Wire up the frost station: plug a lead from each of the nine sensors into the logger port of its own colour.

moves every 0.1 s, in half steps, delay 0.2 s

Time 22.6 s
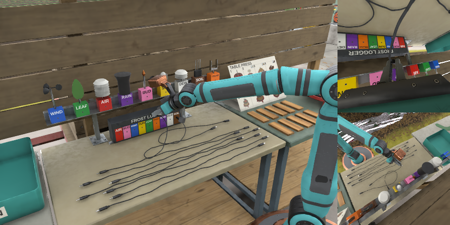C527 R483647543432557546444499417011

R593574577501532498500
R585576579500532500500
R565576585500534500500
R543574592501534498500
R512568596501532498500
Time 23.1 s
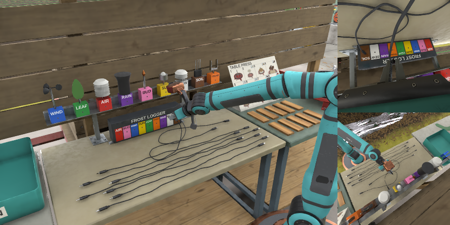C527 R503663559444557560426499432011

R490562594501530498500
R479548577501524498500
R479534559501518498500
R488516532
R495504513502504501500
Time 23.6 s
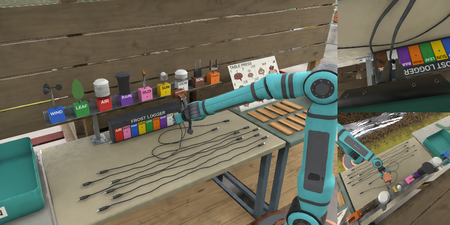C527 R503677579460558571413500451011

R501498503
hold
hold
hold
hold
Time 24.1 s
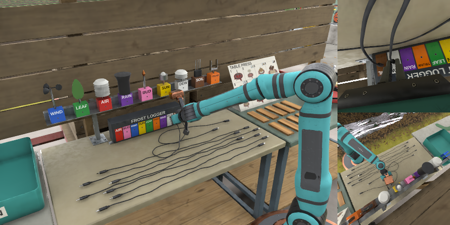C527 R502678581461557572412500452011

R501496503
R498496508
R495496513
R492498516
R490498520
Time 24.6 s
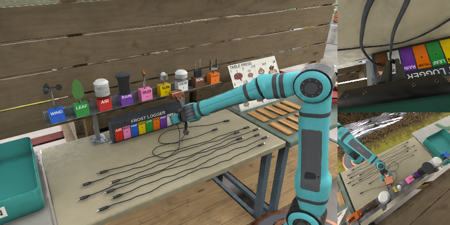C527 R502678582461557572412500452011

R488498523
R487500525
R487500525
R490500520
hold
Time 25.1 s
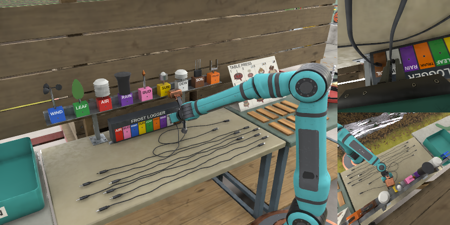C527 R500679586461558572412500452011

R495498511
R497496505
R498496504
R498496504
hold
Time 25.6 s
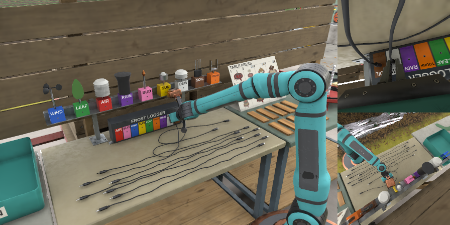C527 R500679586461558571412500452011

hold
R503496499500500500500
hold
hold
hold
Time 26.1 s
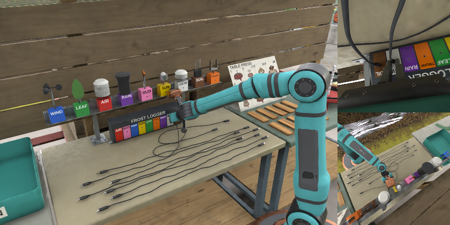C527 R500679586461558571412500452011

R503496499500500500513
hold
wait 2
R503494495500498500500
R505484485500492500500
R511472470496486498500
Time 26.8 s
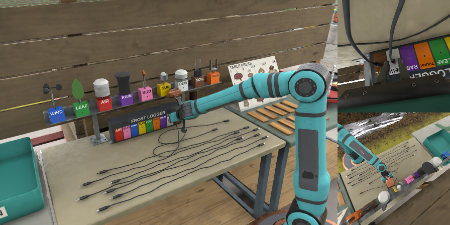C527 R500678586461559571412500452024

R518460455493478496500
R520454443491474495500
R516454434491470495500
R502458427491466495500
R480466416494462495500
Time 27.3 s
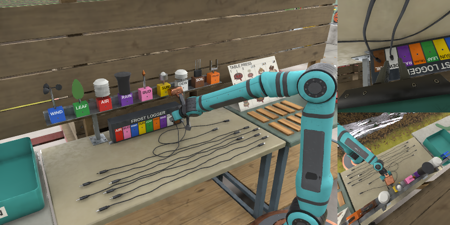C527 R503671576453563562420500439024

R455476407496456495500
R429490401498454499500
R408500399501452503500
R396510400501452503500
R393510398502452505500
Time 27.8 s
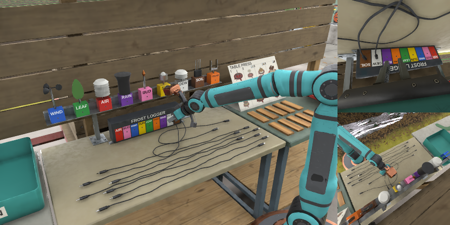C527 R495667559440566545440500420024

R393510398500452504500
R394510396502452505500
R392512395500452504500
R394512396499452506500
R394512396499452506500
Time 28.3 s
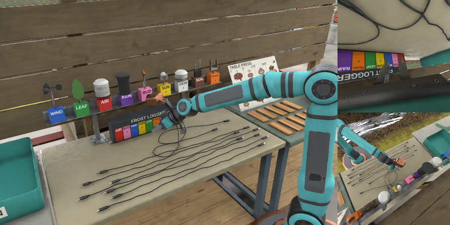C527 R472670538426564523471501404024

R395510397499452506500
R395510397499452506500
R397510398497452505500
R398512396497452505500
R400510397498452504500
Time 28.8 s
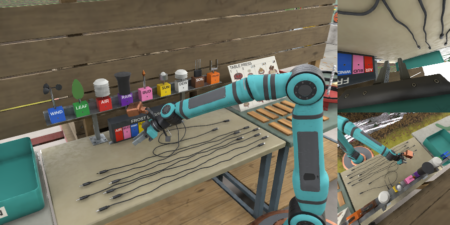C527 R450672516421561496505500400024

R403512399498454504500
R413510411498458504500
R431508429498466504500
R453504451498476504500
R478502473
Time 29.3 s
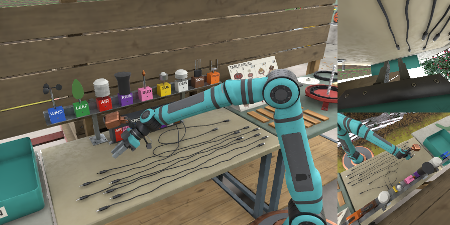C527 R429675495425559470537500407024

R493500487
hold
hold
hold
R496516498
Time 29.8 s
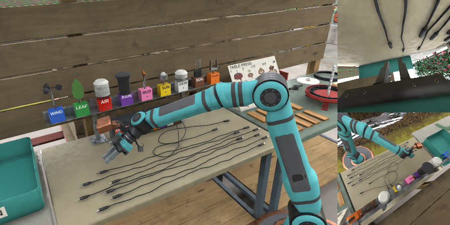C527 R424676490427558464544500410024

R491534495
R484554492500498500500
R484560492
R489552495
R497538496
R501520498
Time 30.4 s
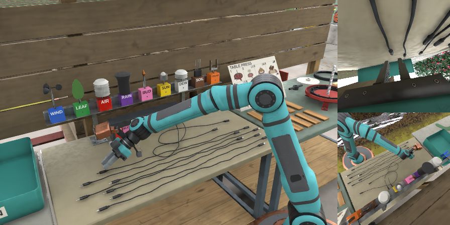C527 R421685489427558463545500411024

R503508499
hold
R503498499
R503498499500500500477
hold
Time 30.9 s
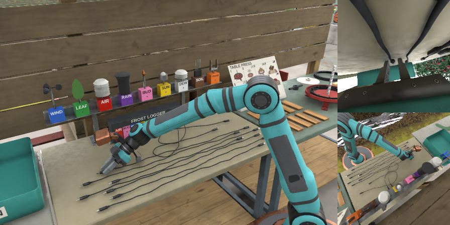C527 R421689489427557463545500411024

hold
hold
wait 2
R504472502500508500500
R508444506500516500500
R520408517500528500500
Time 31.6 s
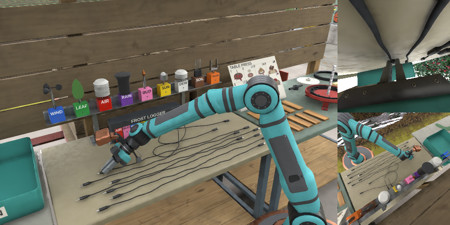C527 R421689489427557463545500411011

R536390530502536501500
R557386547502544501500
R575396561502546501500
R591414573500546500500
R599430582500544500500
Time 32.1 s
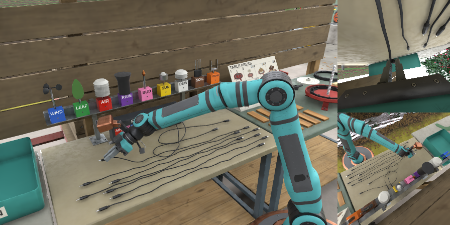C527 R429668496420558484520500402011

R607440586500542500500
R608444587502542501500
R610448588502542501500
R612454589503544499500
R613464591501544498500
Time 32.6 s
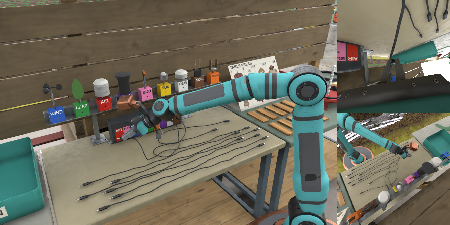C527 R449656512418557507491499400011

R615476595501546498500
R616490598500546500500
R616506598501548498500
R613528596501546498500
R607548595501546498500
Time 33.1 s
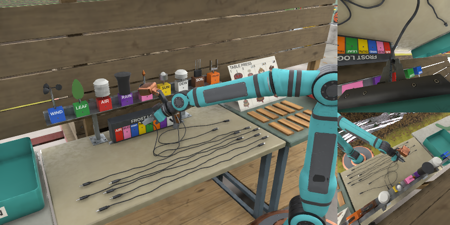C527 R472650532425557533460499409011

R598566593501544498500
R585574593501544498500
R565578596501544498500
R544578599501544498500
R515574602501542498500
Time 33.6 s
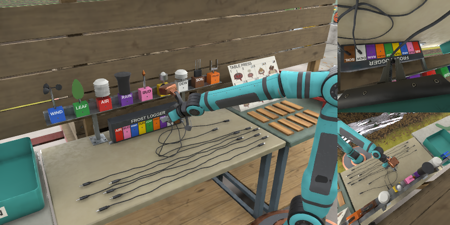C527 R493662552439557555432499426011

R495566598501540498500
R482552583503532499500
R481538564503524499500
R488520537503514499500
hold
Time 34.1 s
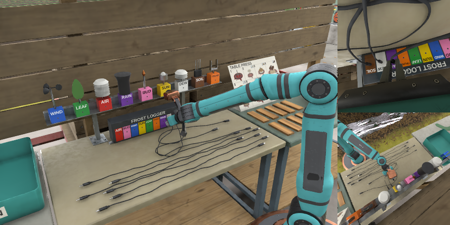C527 R494676572457558570414499448011

hold
hold
hold
hold
hold
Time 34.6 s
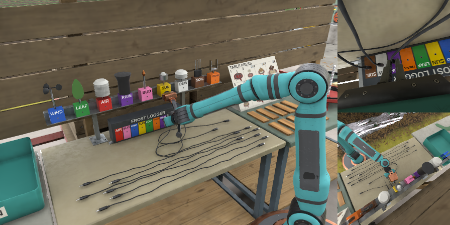C527 R493678576461557572412500452011

R500498504
R498498508
R495498513
R492498516
R490498520
R488498523
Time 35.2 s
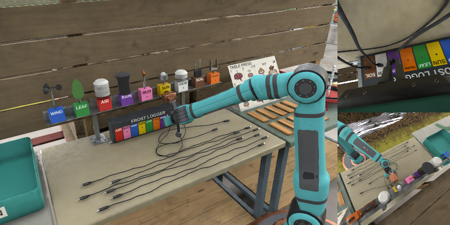C527 R492679577461557572412500452011

R487498525
R487500525
hold
hold
R495498509
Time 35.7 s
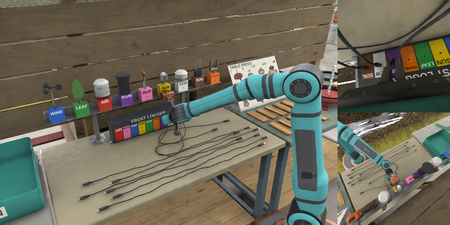C527 R490679581461558572412500452011

R499498502
hold
R499498502502500501500
hold
hold
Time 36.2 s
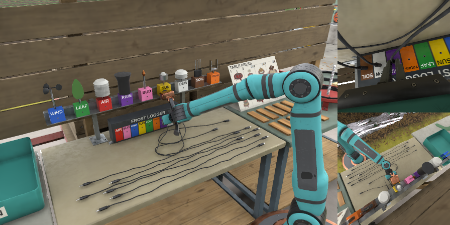C527 R490679581461558572412500452011

hold
R503496499500500500500
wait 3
R503496499500500500513
hold
hold
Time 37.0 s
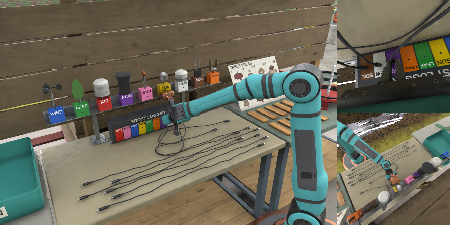C527 R490679581461558572412500452011

hold
R504492493502498501500
R510480480501490503500
R516462456501480503500
R522442430499470502500
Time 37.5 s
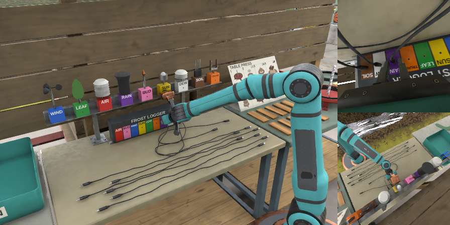C527 R491678580460558571413500451024

R513436408500462500500
R493444395500456500500
R465462392500454500500
R436482393499454502500
R419498396499456502500
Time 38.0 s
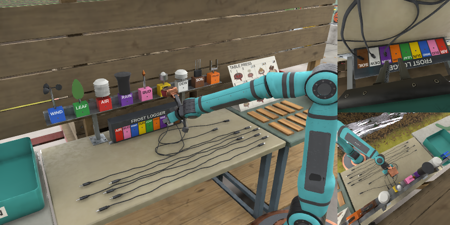C527 R491667561442558558429500429024

R411506401499460502500
R415508407500464500500
R420508414500466500500
R423508418499468502500
R423508418499468502500
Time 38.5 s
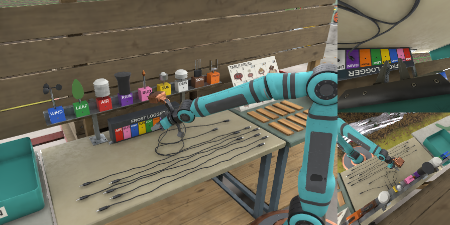C527 R474668541428558539453501412024

R420508414499466502500
R413510406498462499500
R408508399498458499500
R403508395497458501500
R403508392499456502500
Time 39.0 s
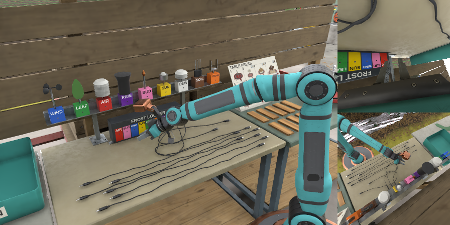C527 R456670522421558519477501403024

R404508393499456502500
R404508393499456502500
R404510393497456501500
R404510393497458501500
R404510393497456501500
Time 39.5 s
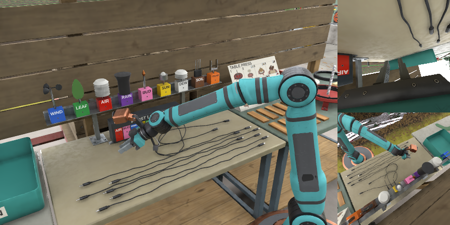C527 R436672499418558494508501400024

R408510395500458500500
R411510398500458500500
R419508407498462499500
R435506424497468501500
R456504446497478501500
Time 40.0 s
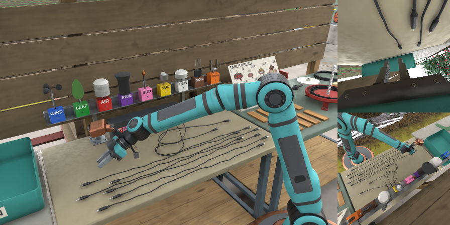C527 R416675478424558470537501407024

R477502470
hold
hold
hold
R496514498
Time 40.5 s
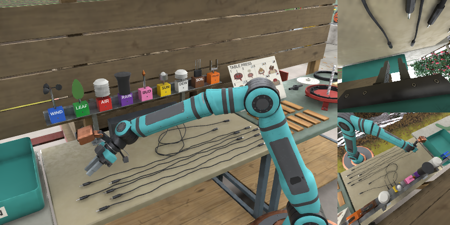C527 R410676471427557462546500411024

R493534496
R488554494
R488560494
R493552496
R499538497
R503520499
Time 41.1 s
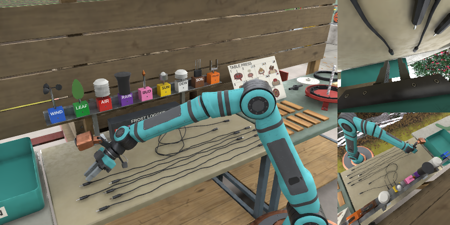C527 R407685470427558462546500411024

R503510499
hold
hold
hold
R502498501500500500477
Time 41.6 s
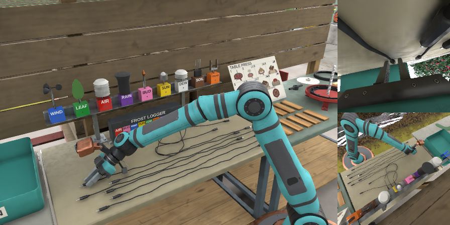C527 R407689470427557462546500411024

hold
hold
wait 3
R504474502500506500500
R508450506500514500500
R518414514500524500500
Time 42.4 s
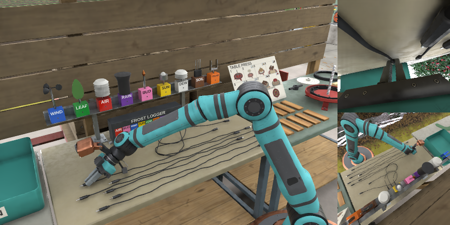C527 R407689470427557462546500411011

R532394525502532501500
R548388542502538501500
R563396557502540501500
R576414570500538500500
R586428578500538500500
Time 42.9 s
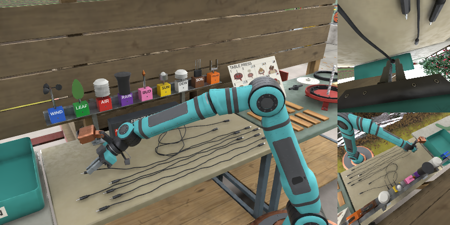C527 R413672475421558478527500404011

R594440584500536500500
R597442583502536501500
R598446586502536501500
R598448586503536499500
R599452589501538498500
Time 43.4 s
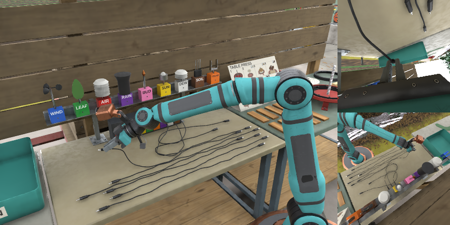C527 R431657492418557500500499400011

R600458589501538498500
R601466592500540500500
R602476595500540500500
R603488597501540498500
R604502600501540498500
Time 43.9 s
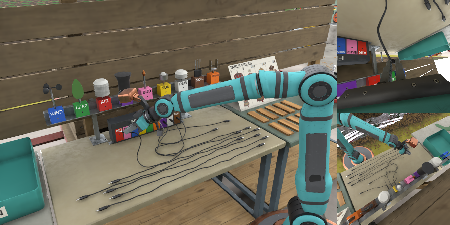C527 R452648512421557522472499404011

R600518598503542499500
R596534598501542498500
R591552594501540498500
R585566593501538498500
R577576591501538498500
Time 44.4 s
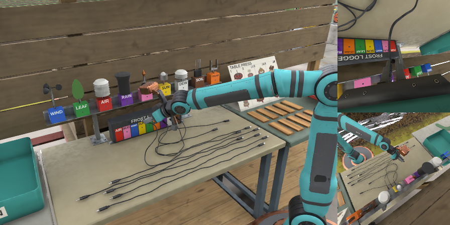C527 R473651533431557544445499416011

R565576592501538498500
R547576596501538498500
R526572599501538498500
R505568597501536498500
R487560592501532498500
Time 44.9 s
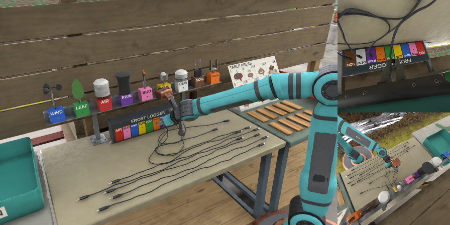C527 R487667553446557561425499434011

R480546575501526498500
R480532557503520499500
R488516532502512501500
hold
hold
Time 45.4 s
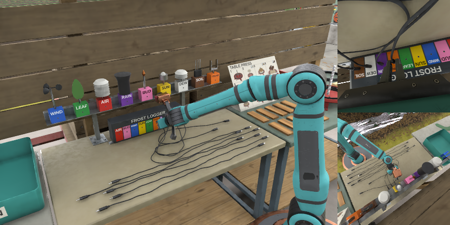C527 R484678570460558571413500451011

hold
R501498503
R498498508
R495498513
R494498517
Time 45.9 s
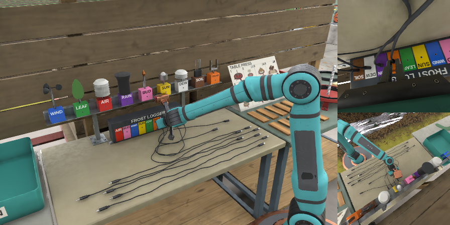C527 R483678571461557572412500452011

R492496521
R490496524
R487498525
R488500523
R490500520
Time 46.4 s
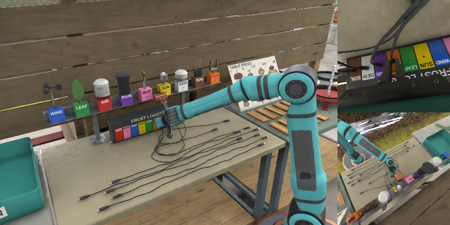C527 R481679575461558572412500452011

hold
R496498507
R499498502
R500496500
hold
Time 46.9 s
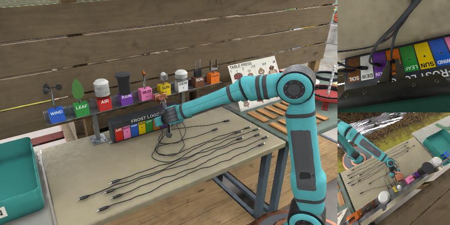C527 R481679575461558572412500452011

hold
R503496499500500500500
hold
hold
hold
R503496499500500500513
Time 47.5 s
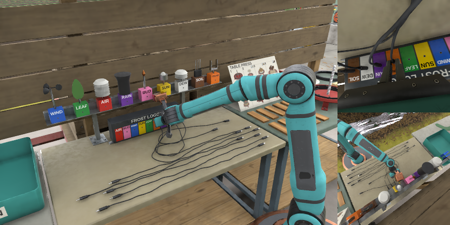C527 R481679575461558572412500452011

hold
hold
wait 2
R505488489500494500500
R510478476496486498500
R517462457493476496500
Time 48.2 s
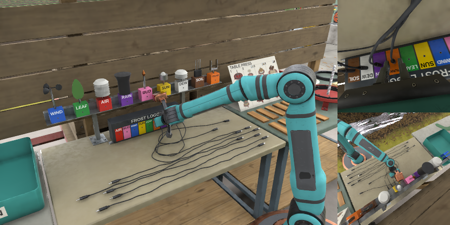C527 R481678575461558571412500452024

R526452441489468495500
R523448429490462493500
R516452421492460494500
R500462412494458495500
R483476406496456495500
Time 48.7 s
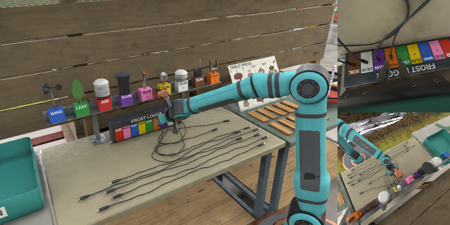C527 R484671564450563559424500435024

R466488400498454499500
R452502397499454502500
R444508395501454503500
R441510396503454504500
R440510393502452505500
